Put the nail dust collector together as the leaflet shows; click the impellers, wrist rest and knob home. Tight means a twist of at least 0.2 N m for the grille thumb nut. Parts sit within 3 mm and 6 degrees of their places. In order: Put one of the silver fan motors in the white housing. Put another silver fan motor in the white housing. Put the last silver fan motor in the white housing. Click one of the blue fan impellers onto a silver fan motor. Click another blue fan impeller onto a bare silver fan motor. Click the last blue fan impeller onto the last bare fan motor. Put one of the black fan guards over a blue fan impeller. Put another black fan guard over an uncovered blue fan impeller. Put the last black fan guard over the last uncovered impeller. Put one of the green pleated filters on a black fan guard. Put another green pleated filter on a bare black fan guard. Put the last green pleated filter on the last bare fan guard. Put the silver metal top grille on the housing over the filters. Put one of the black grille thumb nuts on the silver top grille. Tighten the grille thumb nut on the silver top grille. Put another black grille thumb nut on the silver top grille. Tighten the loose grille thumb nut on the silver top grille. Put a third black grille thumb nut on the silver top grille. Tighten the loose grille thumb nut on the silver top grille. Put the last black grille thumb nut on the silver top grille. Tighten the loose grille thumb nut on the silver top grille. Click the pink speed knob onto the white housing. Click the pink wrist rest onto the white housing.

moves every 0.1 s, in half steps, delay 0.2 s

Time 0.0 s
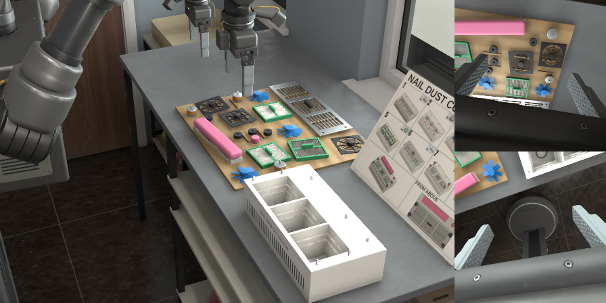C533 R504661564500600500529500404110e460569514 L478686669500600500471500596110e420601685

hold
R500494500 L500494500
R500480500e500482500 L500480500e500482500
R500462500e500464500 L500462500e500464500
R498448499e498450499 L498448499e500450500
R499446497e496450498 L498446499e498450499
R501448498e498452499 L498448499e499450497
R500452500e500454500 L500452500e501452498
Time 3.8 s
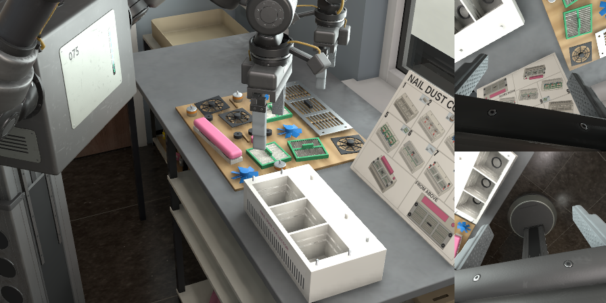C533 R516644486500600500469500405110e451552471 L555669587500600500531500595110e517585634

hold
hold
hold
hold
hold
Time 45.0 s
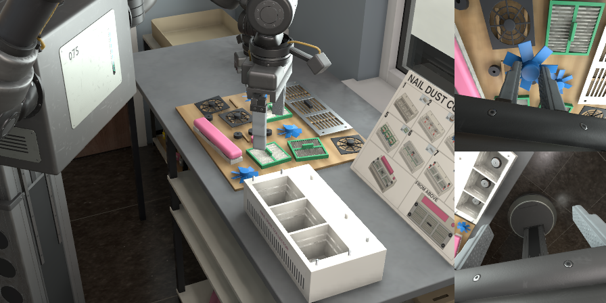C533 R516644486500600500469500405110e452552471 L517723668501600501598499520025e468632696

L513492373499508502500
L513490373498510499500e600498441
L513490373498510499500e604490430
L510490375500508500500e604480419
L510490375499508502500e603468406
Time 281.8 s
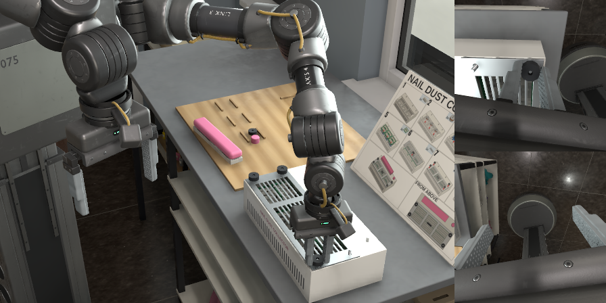C533 R458644441500600500427500432110e394553460 L543725492500600501402500482024e534624544

L501500498500598500500e500504500
L501500498500554500500
hold
hold
hold
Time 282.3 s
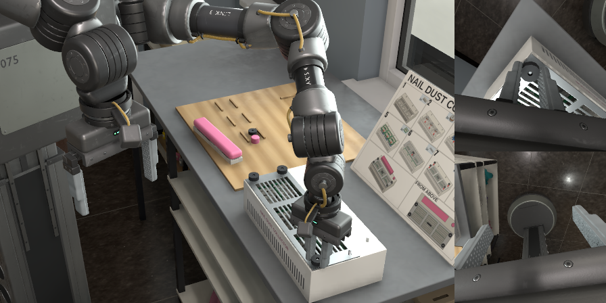C533 R458644441500600500427500432110e394553460 L543725492500600500427500568023e534623544

L501500498500502500513
hold
hold
hold
L499500502
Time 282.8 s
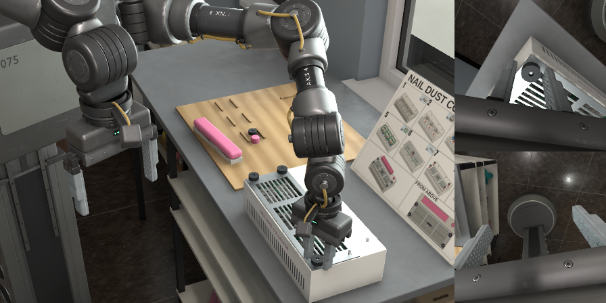C533 R459644441500600500427500432110e394553460 L543725492500600500428500569036e534623544

hold
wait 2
L500482506500498500500
L498466521500494500500
L497460555498484499500
L494470590500474500500
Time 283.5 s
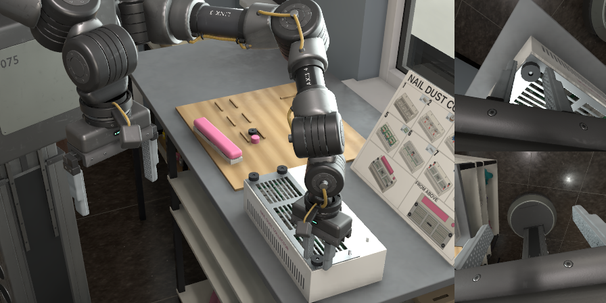C533 R459644441500600500427500432110e394553460 L543724492500600500428499569036e534623545

L492482615500466500500
L493490624500464500500
L490498625500464500500
L488500625502464501500
L486502626502464501500
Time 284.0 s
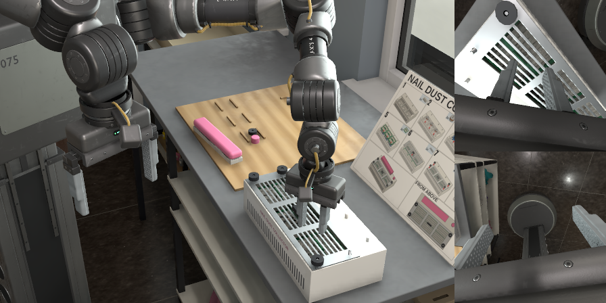C533 R459644442500600500427500432110e394553460 L541718513500600500415501552036e541618567

L486502624502464501500
L485504628500462500500e490508625
L484504625500462500500
L482506624499464502500
L480506624501464503500
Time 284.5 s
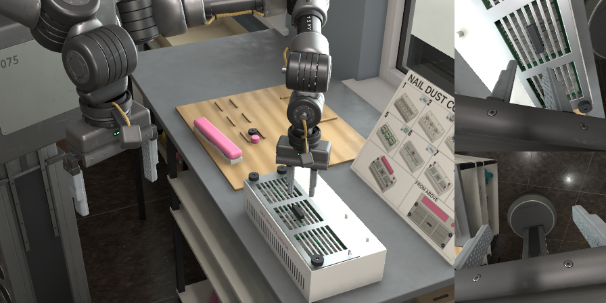C533 R459644441500600500427500432110e394553460 L538718544501600500403501524036e542620597

L480506624502464501500
L478508623502464501500
L478512623500464500500
L476516622500464500500
L474518621500464500500e409544616
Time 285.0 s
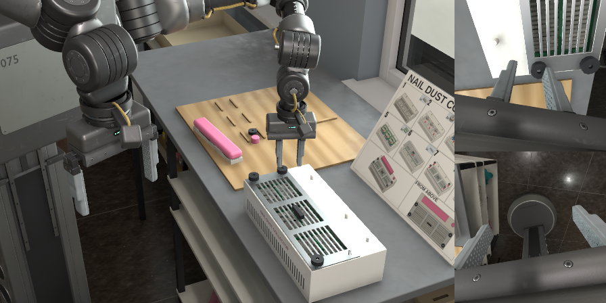C533 R459644441500600500427500432110e394553460 L534719574500600500400500493036e532627630

L474520621502464501500e407522600
L474520623502464501500e403500590
L473520621503464499500e404478582
L473522621501464498500e402472570
L473522621501464498500e401476563
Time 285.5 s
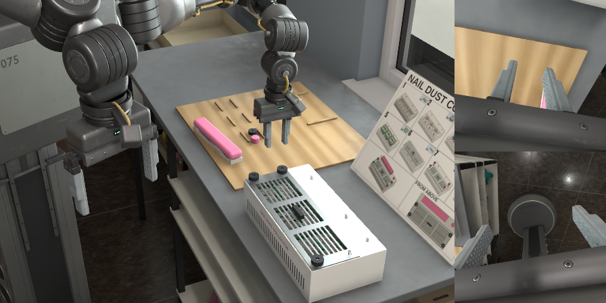C533 R459644441500600500427500432110e394553460 L528724604500600499407499463036e509635657

L471522620500464500500e399486556
L467522618500464500500e403496547
L467524618500464500500e407496538
L467524614500466500500e414500530
L473522593500474500500e433502522
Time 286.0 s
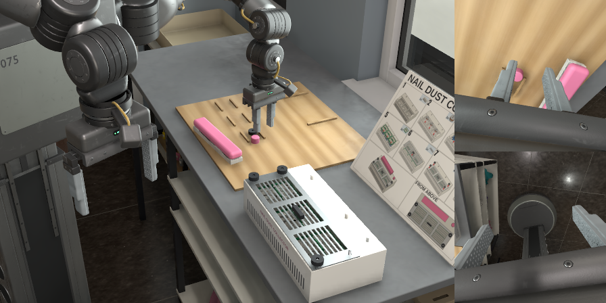C533 R459644441500600500427500432110e394553460 L521729633500600500422500437036e485630672

L480518565500480500500
L488512534
hold
hold
hold
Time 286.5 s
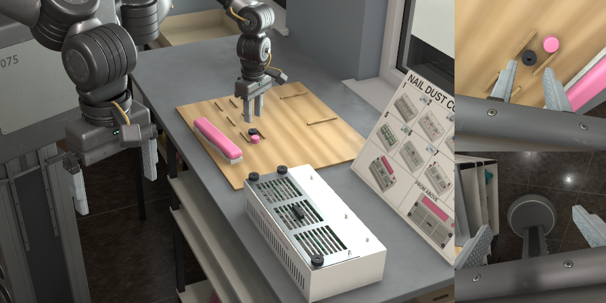C533 R458644442500600500427500432110e394553460 L515734653500600499437499422036e471630677

hold
L500516500
L501536498503498499500
L501548498
L501548498e512528496
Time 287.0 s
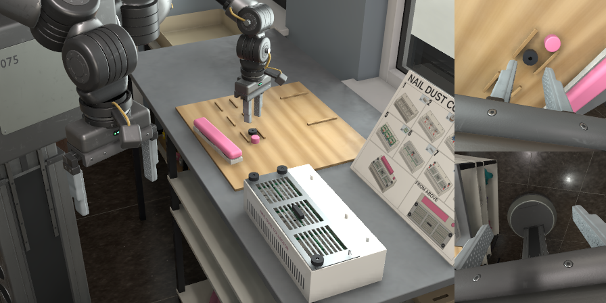C533 R458644441500600500427500432110e394553460 L515735653500600500437500422036e471631677

L501536498e508524497
L500522500e503516499
Le500504500
hold
hold
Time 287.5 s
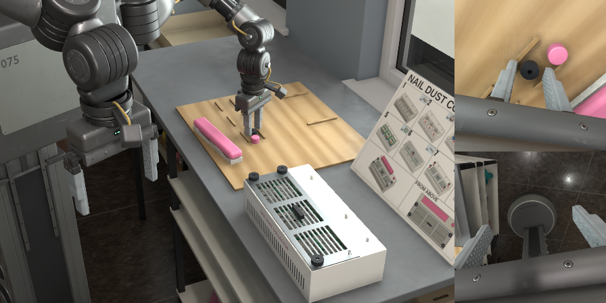C533 R459644441500600500427500432110e394553460 L515745653500600501438501422036e474636676

hold
L500500500500500500464
hold
hold
L498500499
hold
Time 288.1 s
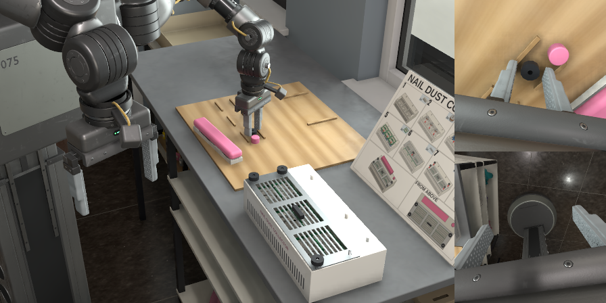C533 R459644441500600500427500432110e394553460 L515745653500600501438501422031e474637676

hold
L500500500
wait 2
L500476500
L501452498
L503428486500496500500e490464504
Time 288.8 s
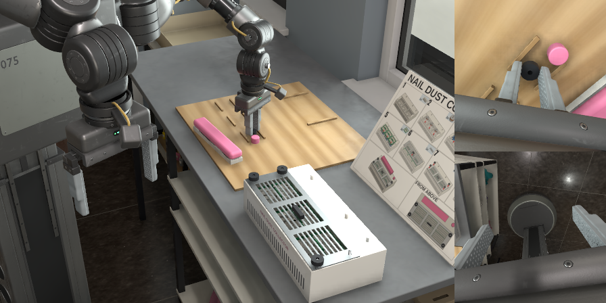C533 R459644441500600500427500432110e394553460 L515745653500600501438501422024e474637676

Re501498498 L508420469500488500500e500466500
Re499498497 L517426436500476500500e526476493
Re499500497 L527444407499466502500e559490483
Re498500499 L534462389499460502500e586498470
Re500500500 L536470385500456500500e604488458
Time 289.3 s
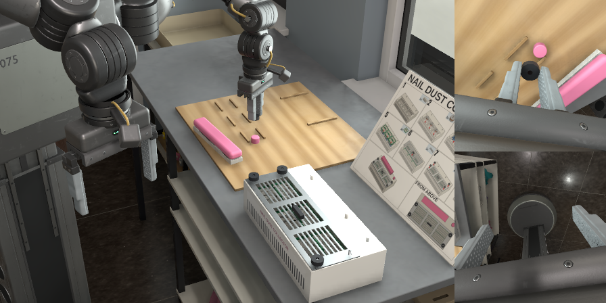C533 R458644442500600500427500432110e394553460 L517730647501600501444501417024e473629676

L534476384500456500500e610484448
L532478385500456500500e608490440
L532480384499456502500e607502433
L532482384500456500500e600516429
L534484384500458500500
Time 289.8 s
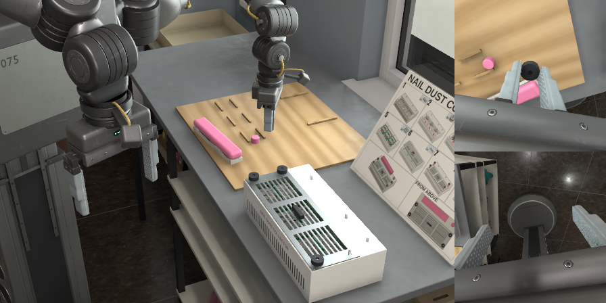C533 R459644441500600500427500432110e394553460 L526721617500600501480501402024e497627666

L534484384500458500500
L534484384500456500500
L534486384500456500500
L532490384500456500500
L532494385500456500500e566510397
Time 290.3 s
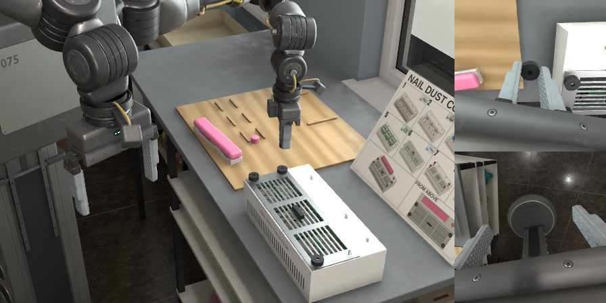C533 R459644441500600500427500432110e394553460 L534718589500600501516501401024e520631647

L532498384498456499500e561498393
L534498384498456499500e553484390
Re500502500 L533498386500458500500e545472384
L534498384501456498500e540462380
L533502386501458498500e530460378
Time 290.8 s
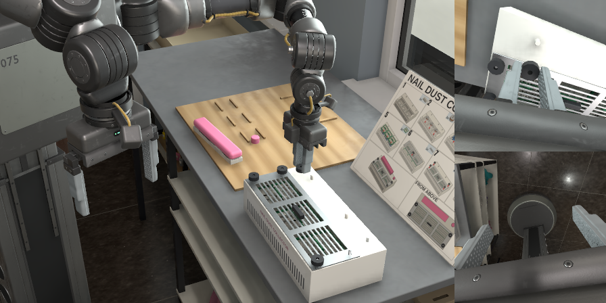C533 R459644441500600500427500432110e394553460 L542717561499600500551501414024e536633621

L533500386501456498500e521466379
L533500386500458500500e513480382
L534500384498456499500e505496381
L533502386498458499500e500504390
L533504386498458499500
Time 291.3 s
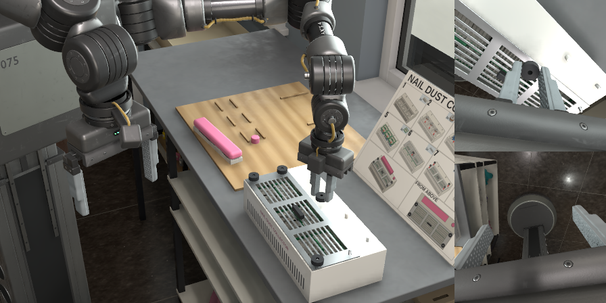C533 R459644441500600500427500432110e394553460 L550717533499600501578501438024e543625591

L533504386501458498500
L532500390501458498500
L524502410499466497500
L518502434498476499500
L509502467498488499500
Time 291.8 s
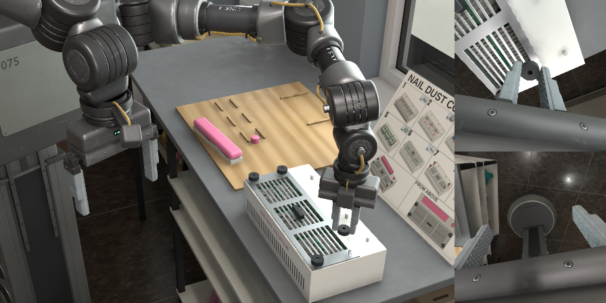C533 R459644441500600500427500432110e394553460 L558717506499600501595501469024e540627562

L505500489
hold
hold
hold
hold
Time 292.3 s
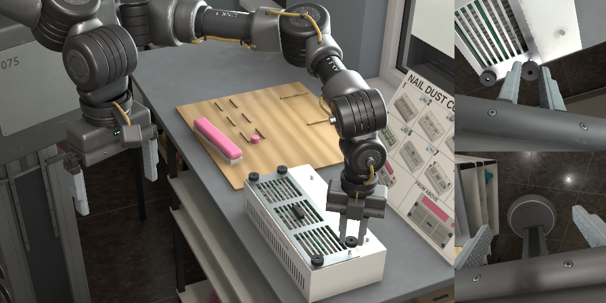C533 R459644441500600500427500432110e394553460 L560718499499600499597500477024e538629552

L500510500500498500500
L499520502
L499522502
L500516500
hold
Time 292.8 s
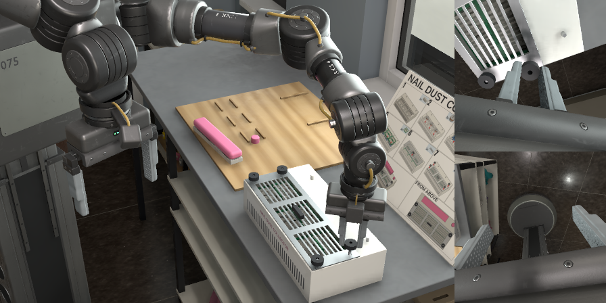C533 R458644441500600500427500432110e394554460 L560720499499600500597500478024e538630552

hold
hold
L500504500
L500510500
hold
hold
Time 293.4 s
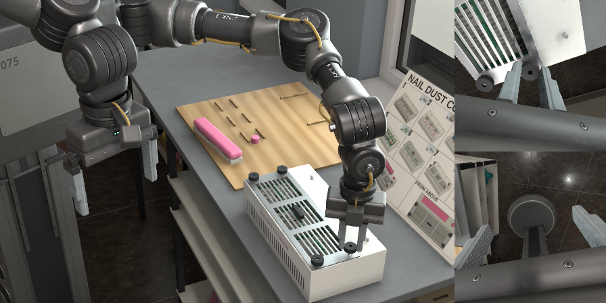C533 R458644441500600500427500432110e394554460 L560722499500600499597500478024e538631552

hold
L500502500500542500500
L500502500500586500500e497478492
L500502500500612500500
L500502500501612498500
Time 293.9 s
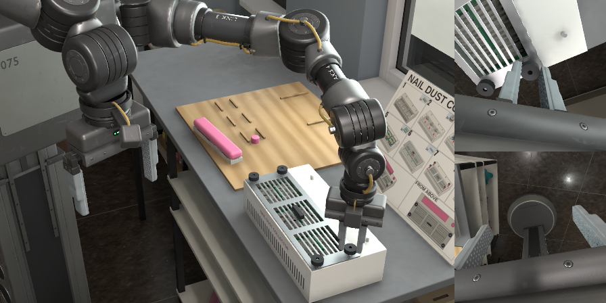C533 R458644441500600500427500432110e394554460 L560723499499600500593500462024e537632552

L500502500501612498500
L500502500500614500500
L500502500500614500500e498490495
L500502500500614500500e499500497
L500502500500614500500
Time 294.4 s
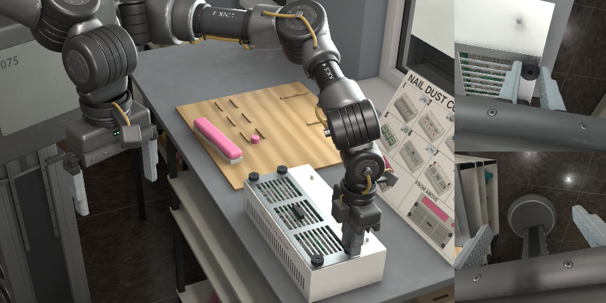C533 R458644441500600500427500432110e394553460 L560723499499600500523500403024e536626549

L500502500500612500500e502498501
L500502500500612500500e500506500
L500502500500614500500
L500502500500614500500e500500500
L500502500500612500500e503506503
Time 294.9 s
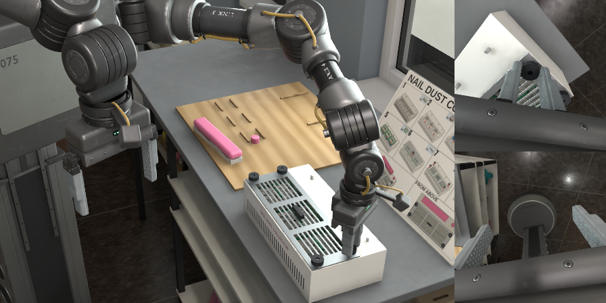C533 R458644441500600500427500432110e394553460 L560723499500600500435500424024e536625549

L500502500500612500500
L500502500500612500500e500500500
L500502500500612500500
L500502500500612500500e501504503
L500502500500614500500e504506506
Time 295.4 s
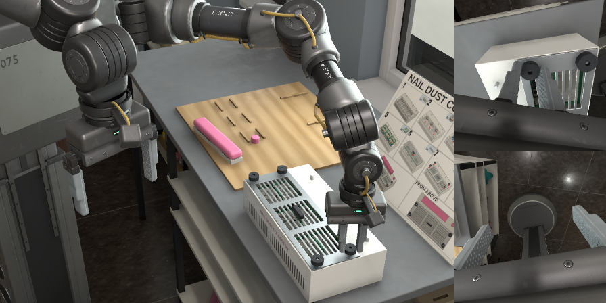C533 R458644441500600500427500432110e394553460 L560723499500600500400500509024e536625549

L500502500500614500500
L500502500500612500500
L500502500500606500500
L502502501500570500500
L502502501500530500500
